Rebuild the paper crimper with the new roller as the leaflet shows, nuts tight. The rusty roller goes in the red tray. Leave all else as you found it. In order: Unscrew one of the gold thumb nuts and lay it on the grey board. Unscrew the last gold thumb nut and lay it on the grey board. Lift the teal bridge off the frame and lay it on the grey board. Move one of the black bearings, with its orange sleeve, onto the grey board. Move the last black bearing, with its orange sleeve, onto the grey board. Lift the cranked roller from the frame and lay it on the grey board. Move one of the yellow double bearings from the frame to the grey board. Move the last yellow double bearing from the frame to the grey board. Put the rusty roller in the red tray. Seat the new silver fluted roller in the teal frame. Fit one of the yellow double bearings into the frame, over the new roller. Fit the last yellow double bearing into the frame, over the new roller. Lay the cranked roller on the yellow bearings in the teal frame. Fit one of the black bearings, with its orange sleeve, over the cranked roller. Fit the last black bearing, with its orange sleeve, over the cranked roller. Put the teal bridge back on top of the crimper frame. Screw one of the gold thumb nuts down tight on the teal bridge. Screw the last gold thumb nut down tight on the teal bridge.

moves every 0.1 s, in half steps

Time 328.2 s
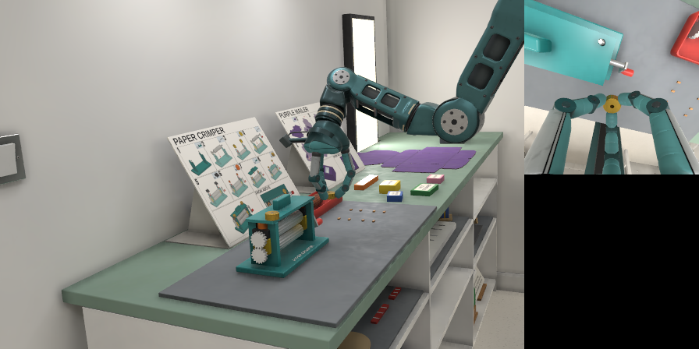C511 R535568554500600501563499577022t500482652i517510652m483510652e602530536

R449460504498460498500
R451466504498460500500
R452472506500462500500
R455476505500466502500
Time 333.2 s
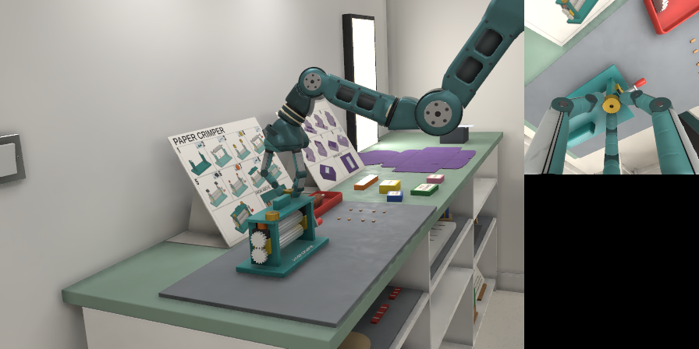C511 R515567555501600500600499503030t500478652i520512651m479512652e592526533

R500500500500390500500i499500501
R498498500500384500500
R498498500498384500500
R500498500498384500500
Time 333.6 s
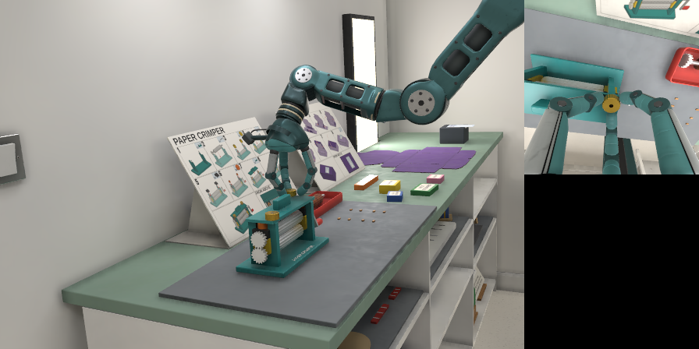C511 R515567555501600501575499566029t500477652i520511652m480512652e586520540

R500498502498386500500t500499501
R498498500498394500500t500501501i498499500m501499501
R498498500498432500500t500500501i498499499m501500500
R500500498498482500500t500505498i493496497m506497498
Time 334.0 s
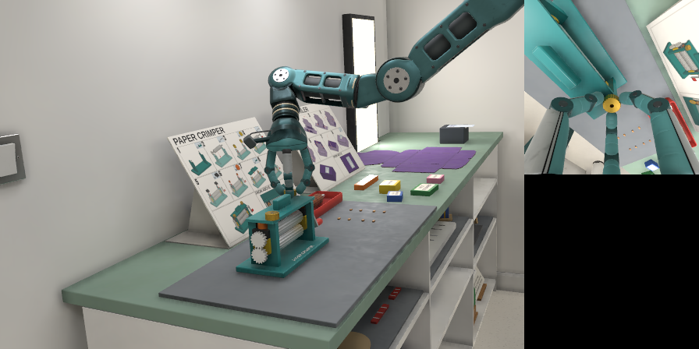C511 R515566555500600500505500600028t500478653i519511652m480511652e576509545

R500500500500542500500t500509496i488493495m511493495
R502500500502586500500t500511496i486492494m513492494
R502500500500608500500t500508497i488493495m511494495
R502500500500614500500t500508497i487493494m512493495
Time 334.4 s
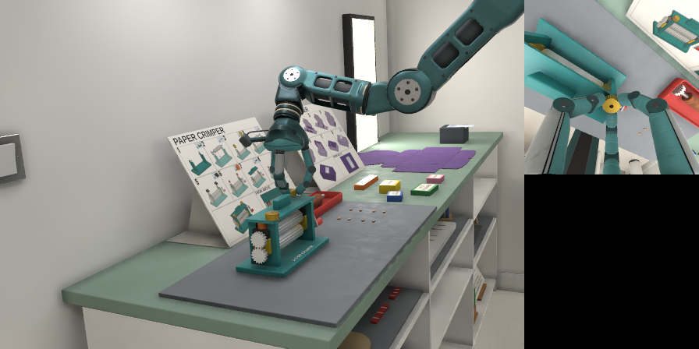C511 R515567555501600500551499586022t500481651i517510652m483510651e583517542

R502500500500614500500
R502500498502616502500m512493494
R502500498502616502500
R502500498502606500500t500506497i490494495m509495495
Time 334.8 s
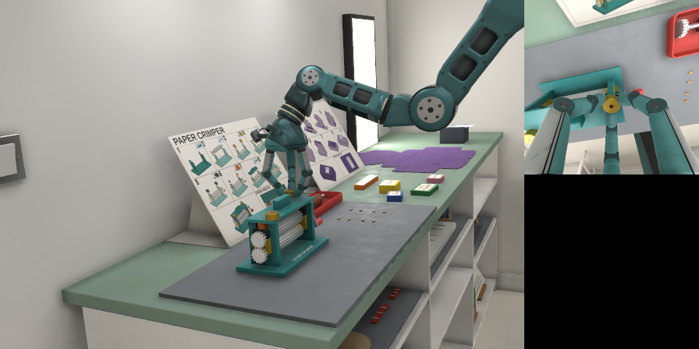C511 R515567555501600500595499532022t500480652i517510652m483510652e591525535

R500498500502570500500t500502499i497498499m503498499
R500498500502524500500t500499500i501500500m499500500
R502500500502462500500t500499500m499501500
R502500500500414500500t500498500i501501500m498501500
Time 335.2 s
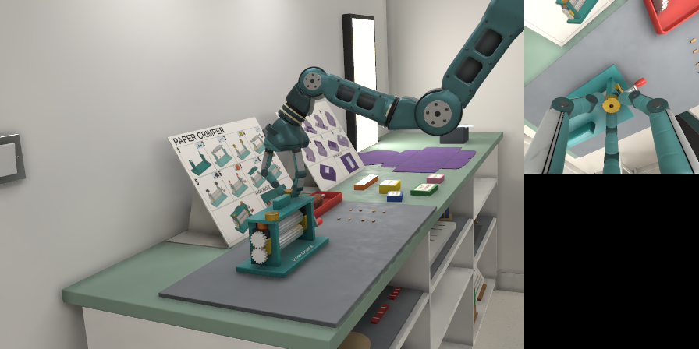C511 R515566555501600500600499503026t500479652i518510652m482510652e592526533

R500500500500390500500
R498500500500386500500
R498500502498384500500
R498498502498384500500
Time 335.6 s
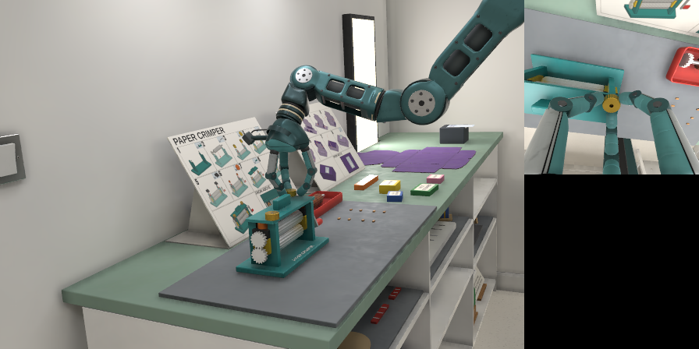C511 R515567555501600501568499574028t500477652i519511652m480511652e586520540

R500498502498386500500
R500498500498392502500t500501501i498499500m502499501
R500498498498430502500t500501500i497498499m502499499
R500500498500482500500t500505498i492495496m508496497
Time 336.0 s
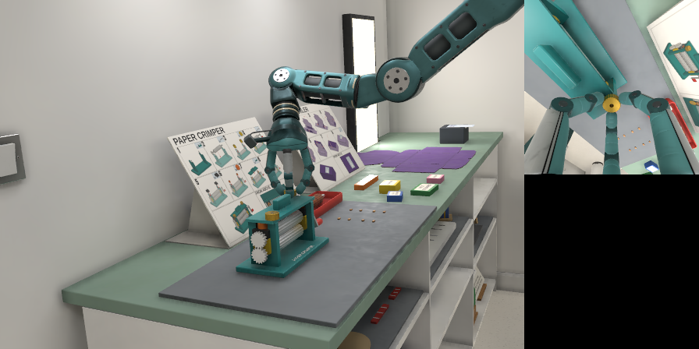C511 R515566555500600500504500600027t500478652i518511653m481511652e576509545

R500500500502542498500t500509496i488493494m511494494
R500500500500588498500t500504498i493496497m505497498
R500500500500610500500t500505498i492496497m506497497
R502500500500614502500t500506498i491495496m507496497
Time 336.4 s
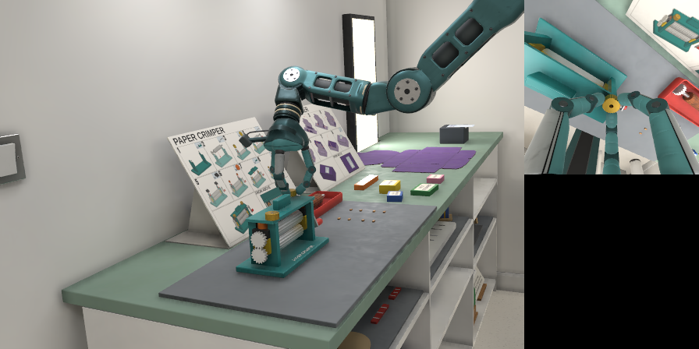C511 R515567555501600500551499586023t500479651i517510652m483510651e583517542

R502498498502614502500t500507497i490494495m509495496
R500500498500614500500t500508496i489493494m510494495
R500500500500614500500t500509496i488493494m510494495
R500498500502606500500t500507497i491495495m508495496
